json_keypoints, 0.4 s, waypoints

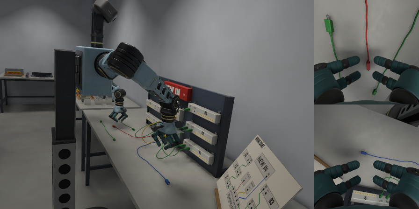R 288 -400 174, 2 1 -100, -30 95 0, 24, tips 19 -20 109, 19 20 109, -19 20 109, -19 -20 109. L 294 354 53, -1 3 -100, -96 -27 0, 24, tips 19 21 109, 19 -20 109, -19 -20 109, -19 20 109. Base. Camera -184 -1214 589, 44 87 -22, 90 -43 9
{"right": {"points": [285.6, -401.7, 293.7, 294.7, -421.5, 173.6, 281.6, -379.4, 173.8], "thumb": [18.6, -20.2, 108.8], "index": [18.6, 20.1, 108.7], "middle": [-18.6, 20.3, 109.2], "ring": [-18.6, -20.0, 109.1]}, "left": {"points": [294.5, 350.5, 173.4, 272.2, 348.2, 53.4, 315.1, 360.0, 53.5], "thumb": [18.6, 20.5, 109.1], "index": [18.6, -20.1, 109.0], "middle": [-18.6, -19.9, 109.0], "ring": [-18.6, 20.1, 109.1]}, "base": [0.0, 0.0, 0.000]}

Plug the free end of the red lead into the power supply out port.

{"right": {"points": [285.7, -401.7, 293.7, 294.9, -421.6, 173.7, 281.7, -379.4, 173.8], "thumb": [18.6, -20.7, 108.5], "index": [18.6, 20.3, 108.7], "middle": [-18.6, 20.7, 109.4], "ring": [-18.6, -19.7, 109.0]}, "left": {"points": [286.7, 365.9, 161.5, 264.3, 362.9, 41.6, 306.6, 376.3, 41.6], "thumb": [18.6, 20.4, 109.0], "index": [18.6, -20.3, 108.5], "middle": [-18.6, -19.8, 109.1], "ring": [-18.6, 20.8, 108.8]}, "base": [0.2, 0.0, 0.000]}
